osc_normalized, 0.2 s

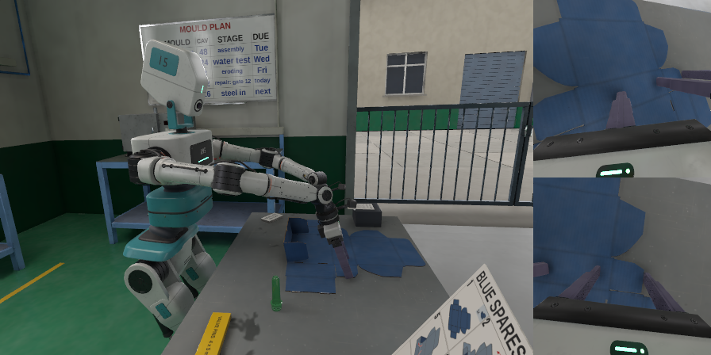R 681 -152 17, 34 4 -94, 4 -100 -3, 101. L 664 25 18, 34 -41 -85, -11 -91 40, 0. Base. Camera 610 -1092 544, -19 95 -23, 98 19 -4

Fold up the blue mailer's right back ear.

[-0.001, 0.021, 0.005, -0.004, -0.012, -0.006, -0.56, 0.000, -0.009, 0.000, 0.000, 0.000, 0.000, 1.00, 0.000, 0.000, 0.000]
